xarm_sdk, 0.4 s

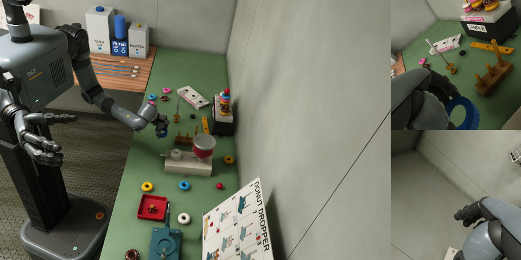R 488 -323 663, 93 37 -3, 37 -93 1, 96, tips 17 -13 122, 29 106 123, 6 107 125, -18 107 121. L 453 306 157, 8 1 -100, 11 -99 0, 51, tips 17 -13 124, 27 -81 125, 6 -81 125, -14 -43 56. Base. Camera 912 -717 1171, -20 73 -66, 92 36 12
right.set_servo_cartesian([488.0, -322.5, 663.0, 167.6, -88.0, 34.0])
right.set_gripper_position(850)
right.move_thumb(16.8, -12.7, 121.9)
right.move_index(29.1, 106.0, 123.5)
right.move_middle(5.6, 107.0, 124.6)
right.move_ring(-18.0, 106.8, 121.1)
left.set_servo_cartesian([453.2, 306.4, 157.0, 179.9, -4.4, 6.1])
left.set_gripper_position(456)
left.move_thumb(16.6, -13.3, 123.7)
left.move_index(26.7, -81.5, 124.7)
left.move_middle(5.6, -81.2, 124.5)
left.move_ring(-13.6, -43.1, 56.2)
base.move(0.0, 0.0, 0.0)

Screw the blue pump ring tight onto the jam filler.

right.set_servo_cartesian([488.5, -322.4, 662.8, 167.5, -88.0, 34.0])
left.set_servo_cartesian([525.8, 279.0, 172.4, 178.8, -3.1, 23.5])
left.set_gripper_position(326)
left.move_thumb(18.6, -35.3, 119.7)
left.move_index(25.7, -70.3, 123.7)
left.move_middle(5.6, -70.2, 122.6)
left.move_ring(-13.4, -43.2, 56.3)
base.move(-0.1, 0.0, 0.0)
